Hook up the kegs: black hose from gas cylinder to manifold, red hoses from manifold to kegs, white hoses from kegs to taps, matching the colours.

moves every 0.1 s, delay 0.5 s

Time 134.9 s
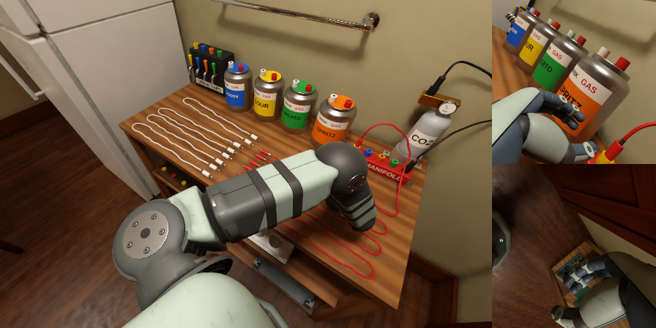C550 R577580156419554524526570433026t513520604i520558605m505559605r492534556e558502203 L581621367578509562562501421025t513480604i520442605m506442605r492466555e537565305 E552550

L494481498500509516500
L495484498499510516500
L495487497499510517500
L493489496500510517500
L492492495500510516500
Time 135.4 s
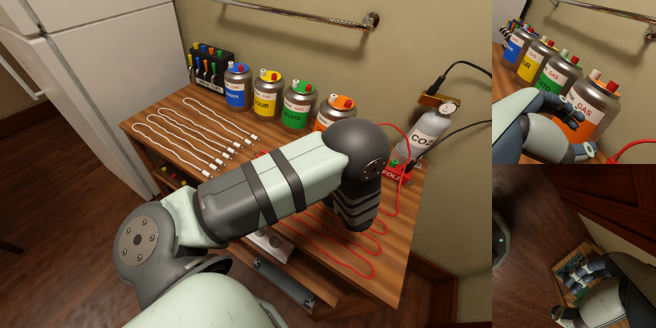C550 R577580156419554524526570433026t513520604i520558605m505559605r492534556e558502203 L574608362580517557557506418025t513480604i520442605m506442605r492466555e535548301 E552550

L491495495500509516500
L490497494500509517500
L490498494499510517500
L490498493499510517500
L490498493500510517500
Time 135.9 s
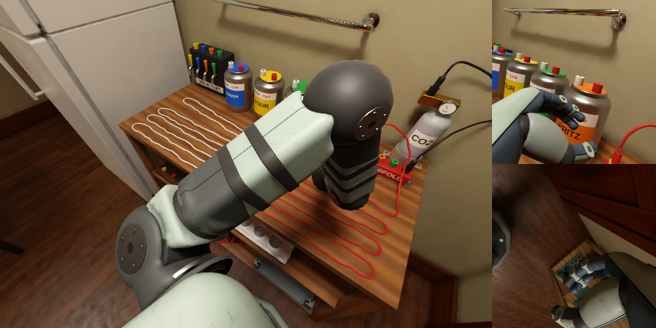C550 R577580156419554524526570434026t513520604i520558605m505559605r492534556e559502203 L572601360580541543538520410025t513480604i520442605m506442605r492466555e525530301 E552550

L490498493500510517500
L491498493500510517500
L491498493499510517500
L491498493499510516500
L491498493500510516500
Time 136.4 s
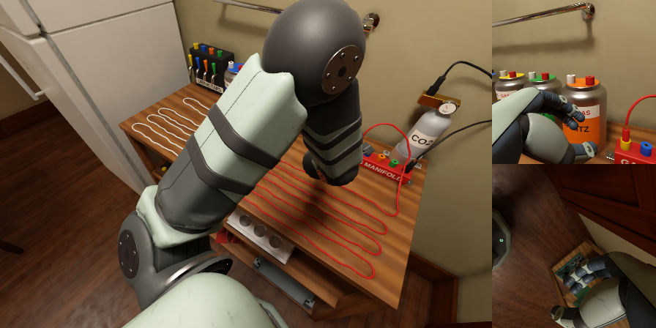C550 R577580156419554524526570433026t513520604i520558605m505559605r492534556e559502203 L567600356571564530515527405025t513480604i520442605m506442605r492466555e513518302 E552550

L491498493500510517500
L492499493500509515500
L493499494500508513500
L494499496500506510500
L495498497500504507500
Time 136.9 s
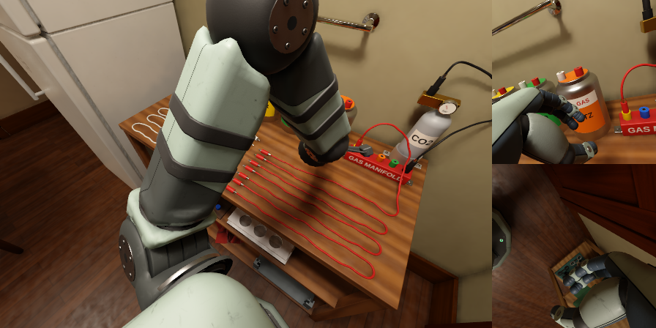C550 R577580156419554524526570433026t513520604i520558605m505559605r492534556e559502203 L563600353554582519492528404025t513480604i520442605m506442605r492466555e501510302 E552550

L497499498500502504500
hold
hold
hold
hold
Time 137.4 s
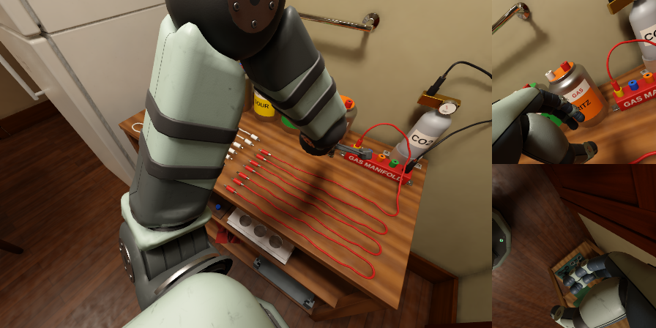C550 R577580156419554524527570433026t513520604i520558605m505559605r492534556e559502203 L558600349532594512469522407025t513480604i520442605m506442605r492466555e495507301 E552550

hold
L500499500
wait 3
B500503500
B500513500
L498499500 B499528500
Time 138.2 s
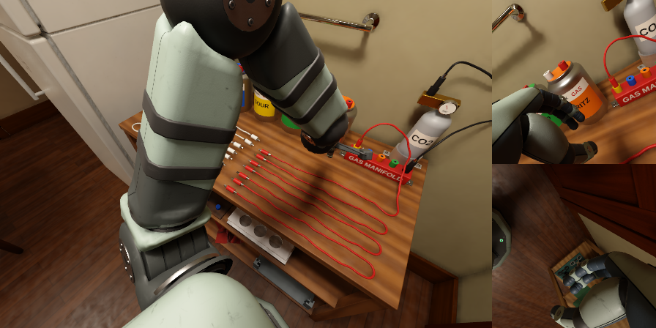C550 R577580156419554524527570433026t513520604i520558605m505559605r492534556e559502203 L558600349529595511467521408025t513480604i520442605m506442605r492466555e494506300 E552550

B499542500
B499552500
B499560500
B499563499
B499562499
B499557500
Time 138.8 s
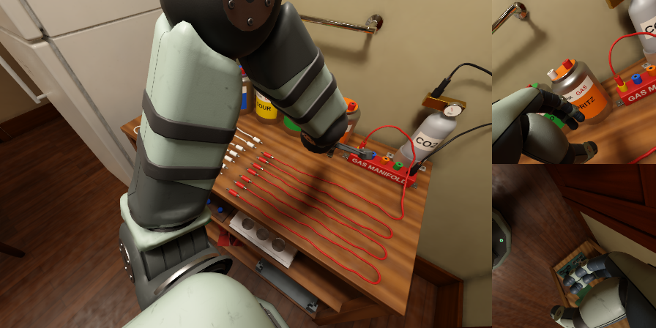C549 R576581157419553524526570434026t513520604i520558605m505559605r492534556e558502203 L557599350529595512467521408025t513480604i520442605m506442605r492466555e494506300 E552550

B499550500
B499538500
B500525500
B500510500
hold
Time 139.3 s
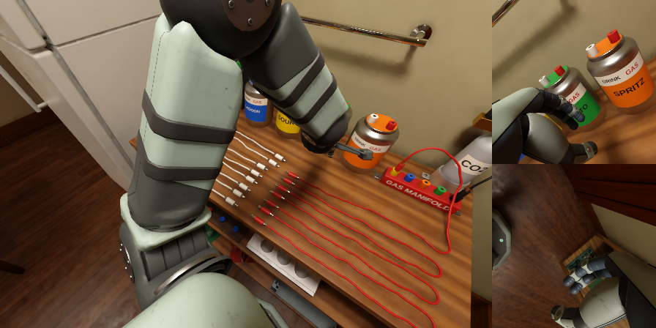C550 R577580156419554524527570433026t513520604i520558605m505559605r492534556e561502200 L558600349529595511467521408025t513480604i520442605m506442605r492466555e497506297 E552550

hold
hold
hold
hold
hold
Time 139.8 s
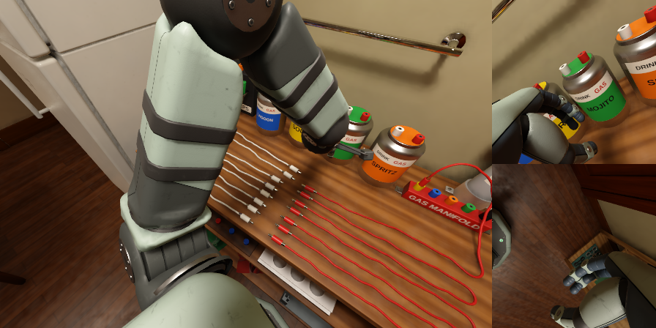C550 R578580155419554524527570433026t513520604i520558605m505559605r492534556e560502201 L558600348529595511467521408025t513480604i520442605m506442605r492466555e495506299 E552550

hold
hold
L499498497500502503500
L499498495500505507500
L497498494500507510500
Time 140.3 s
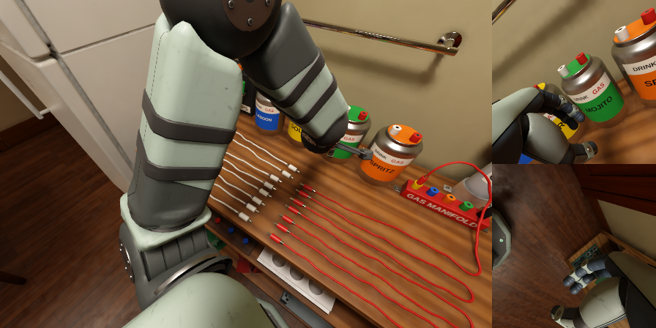C550 R577580156419554524527570433026t513520604i520558605m505559605r492534556e559502203 L558600349529595511467521408025t513480604i520442605m506442605r492466555e495506300 E552550

L494500493500507512500
L490509492500505510500
L488520491500504507500
L491535493500505509500
L496543497500507512500
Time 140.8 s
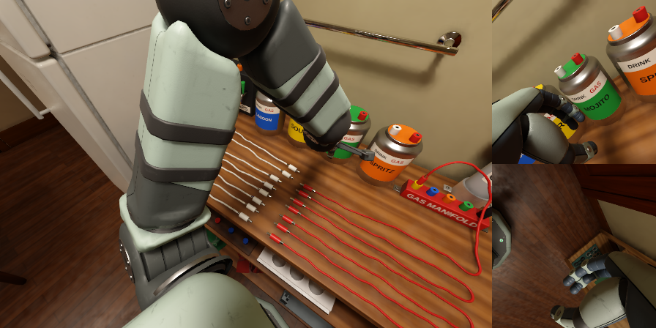C550 R577580156419554524527570433026t513520604i520558605m505559605r492534556e559502203 L558599347523597510461519410025t513480604i520442605m506442605r492466555e494506299 E552550

L499544499500507513500
L500538499500507512500
L500529499500505510500
L499520499500504507500
L498511500
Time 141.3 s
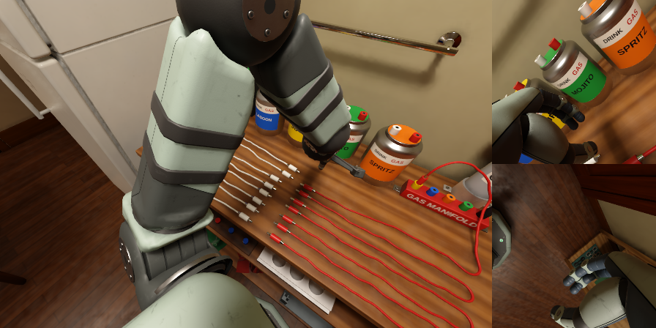C550 R577580156419554524527570433026t513520604i520558605m505559605r492534556e559502203 L553610344506599509450511414025t513480604i520442605m506442605r492466555e498507299 E552550

hold
hold
hold
L498506501499499499500
L497513502498499497500
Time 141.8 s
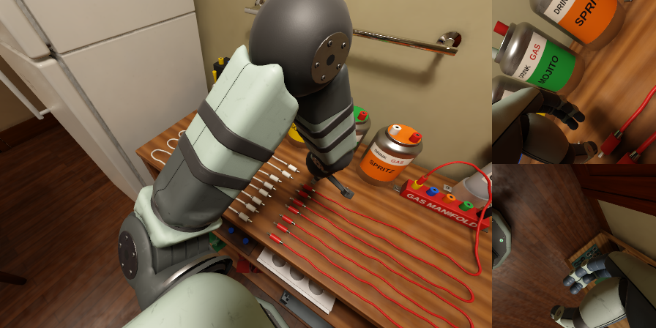C550 R577580156419554524527570434026t513520604i520558605m505559605r492534556e559502203 L552626343489599509440500420025t513480604i520442605m506442605r492466555e511517303 E552550

L495522504497499495500
L494526505496498495500
L495525503
L498521501499499498500
L499514500
L499509500
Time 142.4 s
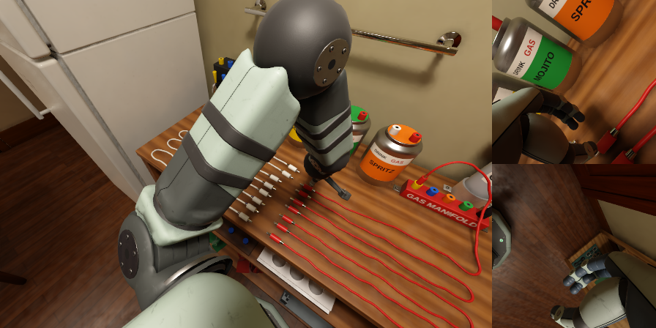C550 R577580156419554524527570434026t513520604i520558605m505559605r492534556e559502203 L552629344491599507441500419025t513480604i520442605m506442605r492466555e512519306 E552550

hold
hold
hold
L499502500
Lt500499500i500502500m500502500
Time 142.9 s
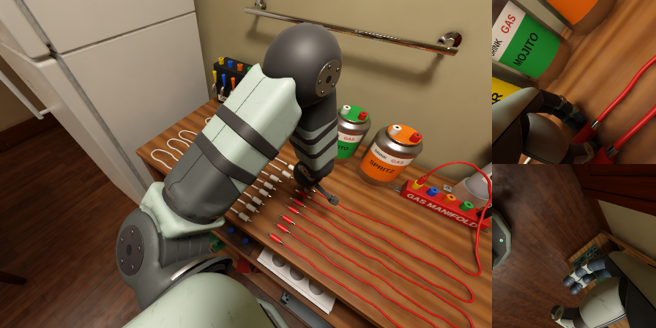C550 R577580156419554524526570433026t513520604i520558605m505559605r492534556e559502203 L551640345496600503443500418025t513480604i520442605m506442605r492466555e515527313 E552550

Lt500496500i500505500m500505500
hold
L499503499t500495500i500505500m500505500
Lt500495500i500505500m500505500
Lt500495500i500505500m500505500
Lt501494500i500506500m500505500
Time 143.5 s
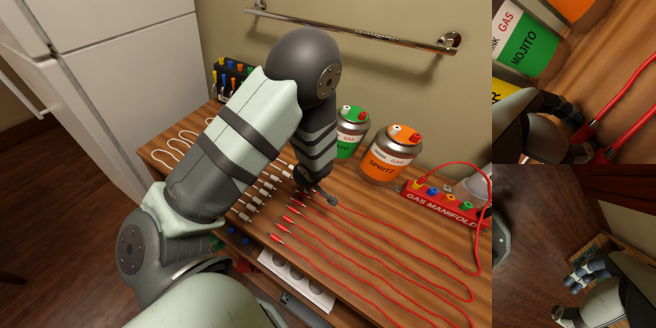C550 R577580156419554524527570434026t513520604i520558605m505559605r492534556e559502203 L551641345496600503443500418025t513480604i520442605m506443605r492466555e516528314 E552550

Lt501493500i500506500m500505500
Lt501495500i500506500m500506500
Lt501493498i499503499m500502499
Lt502484495i499505497m499505497r500500498
Lt503477492i498508496m499507495
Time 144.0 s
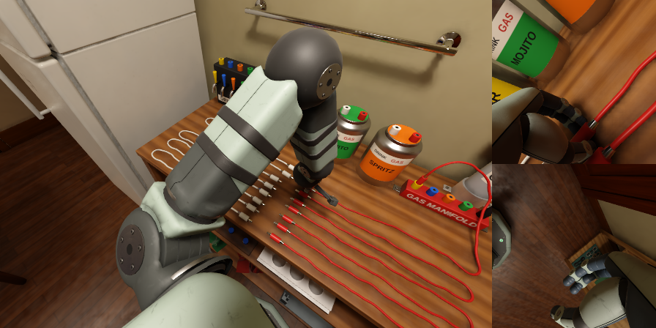C550 R577581156419554524527570434026t513520604i520558605m505559605r492534556e559502203 L551641345496600503443500418016t512478605i520449606m506450605r492466555e516528314 E552550

L498502500t503476492m499508495r500500497
L499499501t503476492i498509496m499509495
L499493501t503477492r500500498
L499485500i498510496r500500498
L498479499r500500498
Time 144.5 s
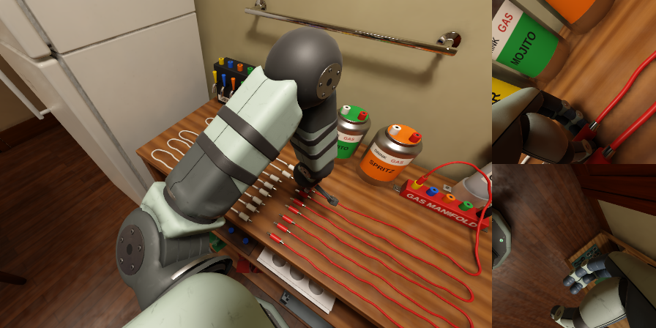C550 R577581156419554524527570434026t513520604i520558605m505559605r492534556e559502203 L551641345496600503443500418011t512477605i520453605m505453605r492466554e516528314 E552550

L498477499
L499479500r500500498
L500487500
L499495500
L499499500r500499498
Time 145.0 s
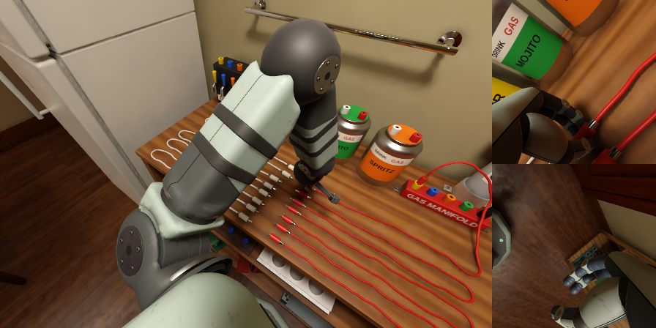C550 R577580156419554524526570433026t513520604i520558605m505559605r492534556e558502203 L551639345496600503443500418010t512476605i520453605m505453605r492466552e514525312 E552550

hold
L499498500500500499500t502476491i498512495m500510495
L498491500500499496500t502475491m500511495r500499499
L498483501500496493500i497512495
L497474501500493490500t503475490
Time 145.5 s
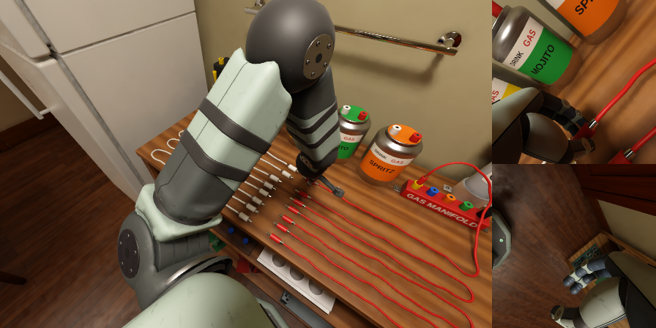C550 R577580156419554524527570433026t513520604i520558605m505559605r492534556e559502203 L551631345496600503443500418010t512476605i520452605m504453605r492466549e510520309 E552550

L497467501500492487500
L496462501500491485500
L496461502501491484500
L496460502501490483500
L496460502500490483500
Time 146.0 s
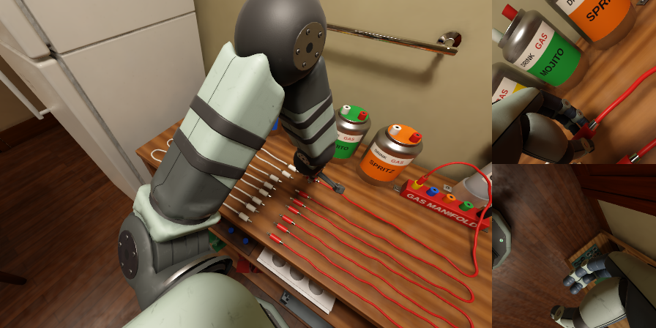C550 R577580156419554524527570433026t513520604i520558605m505559605r492534556e559502203 L551626345502600503446504416010t511475605i520453605m506452605r492464547e507517309 E552550

L496460501500490483500
L496462501500490484500
L496462502501490484500
L497464503501491484500e480493489
L496467504500491484500e472499510
